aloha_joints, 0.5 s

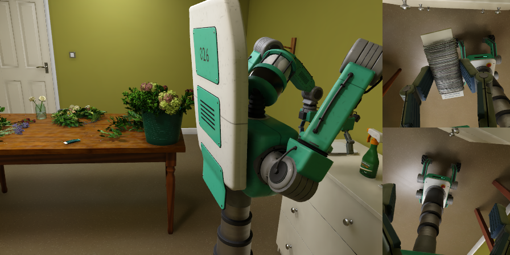R joints 152 -1 47 100 -22 -62 55, 401 -17 1073, 0 0 -100, 0 -100 0, 116. L joints 157 -7 -4 108 11 -50 -2, 471 279 1020, -1 0 -100, 12 -99 0, 39. Torso joints 262. Base. Camera -422 -905 1474, 23 92 -30, 97 -24 3
[2.731, -0.127, -0.075, 1.878, 0.190, -0.869, -0.026, 0.34, 2.660, -0.010, 0.819, 1.750, -0.389, -1.075, 0.954, 1.00, 0.262, 0.000, 0.000, 0.000]

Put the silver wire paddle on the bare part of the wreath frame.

[2.739, -0.126, -0.075, 1.887, 0.190, -0.862, -0.028, 0.26, 2.663, -0.012, 0.821, 1.751, -0.388, -1.075, 0.956, 1.00, 0.262, -0.039, 0.020, 0.025]
